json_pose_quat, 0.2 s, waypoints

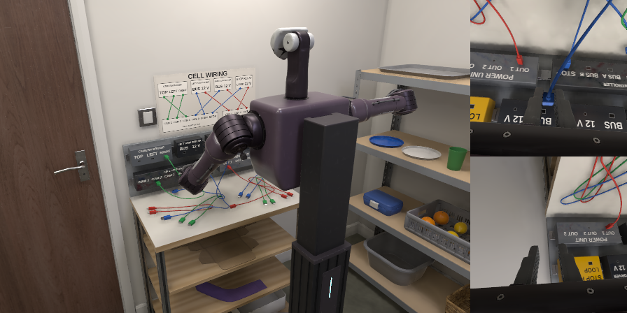R 486 -366 212, 75 15 -64, -19 98 1, 26. L 578 -14 210, 71 -1 -70, 2 100 1, 15. Base. Camera -782 688 792, 82 -45 -36, -49 -87 -2
{"right": {"position": [0.486, -0.366, 0.212], "rotation": [0.420, -0.085, 0.903, 0.042], "gripper": 0.026}, "left": {"position": [0.578, -0.014, 0.210], "rotation": [0.388, 0.011, 0.922, -0.001], "gripper": 0.015}, "base": [0.000, 0.000, 0.000]}

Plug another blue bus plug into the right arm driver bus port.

{"left": {"position": [0.597, -0.024, 0.212], "rotation": [0.396, 0.009, 0.918, -0.006], "gripper": 0.000}}
